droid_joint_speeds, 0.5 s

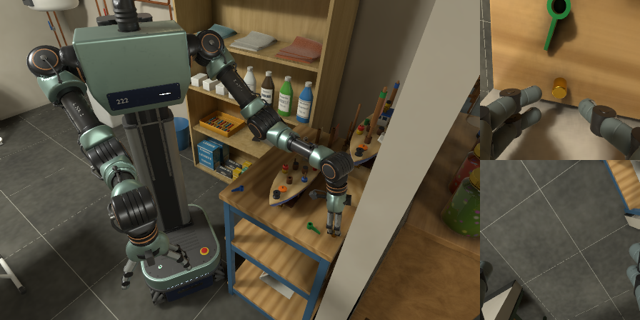R joints 46 -18 64 -13 -110 -82, 615 -89 149, 0 0 -100, 0 100 0, 126, tips 0 -75 146, 12 74 147, -12 74 147. L joints 34 25 60 17 -84 -63, 613 477 49, 19 10 -98, -64 77 -4, 35, tips 0 27 145, 12 -25 147, -12 -26 146. Torso joints 726. Base. Camera 1030 -42 785, -73 30 -62, 39 92 0

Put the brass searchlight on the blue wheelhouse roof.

[0.00, 0.00, 0.00, 0.00, 0.00, 0.00, 0.00, 0.000, 0.000, 0.000, 0.000, 0.000, 0.000, 0.000, 0.000, 0.000, 0.01, -0.02, -0.09, -0.02, 0.07, -0.02, 0.80, 0.000, -0.009, 0.000, 0.000, 0.010, 0.000, 0.000, 0.009, 0.000, 0.000, 0.000, 0.000, 0.000]
